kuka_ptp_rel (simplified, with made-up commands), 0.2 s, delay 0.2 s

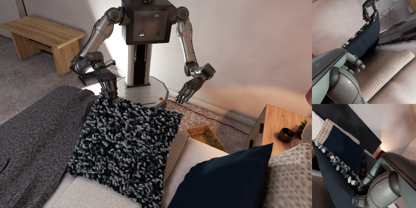R joints 30 43 107 41 -59 11, 763 -382 853, 56 13 -82, 80 19 57, 14, tips 23 27 149, 23 51 146, 3 67 154, -14 67 143, -32 104 131. L joints 37 9 91 56 -79 -39, 718 58 721, 20 -38 -90, -41 81 -43, 100, tips 18 3 148, 25 -115 150, 5 -114 149, -15 -116 145, -33 -116 126. Torso joints 501. Camera 1625 -523 1572, -69 30 -66, 32 94 10

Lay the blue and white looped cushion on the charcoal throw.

R: PTP_REL {A1 -2.79, A2 5.22, A3 -2.95, A4 10.05, A5 4.12, A6 -6.70}
R: GRIP(0.5)
L: PTP_REL {A1 0.01, A2 0.01, A3 -0.05, A4 0.02, A5 0.02, A6 -0.03}
L: GRIP(100.1)
